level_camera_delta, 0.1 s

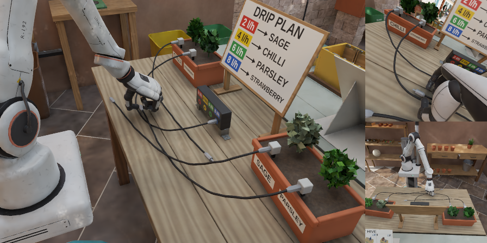R -156 667 986, -18 98 12, 93 13 35, 12, tips 24 43 155, 25 91 157, 9 61 105, -14 57 94, -30 55 85. Base. Camera 683, 0 59 81, 100 0 0

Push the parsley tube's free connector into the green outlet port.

R497508506498500507500i500499500m500500500r500500500l500500500 B500500500
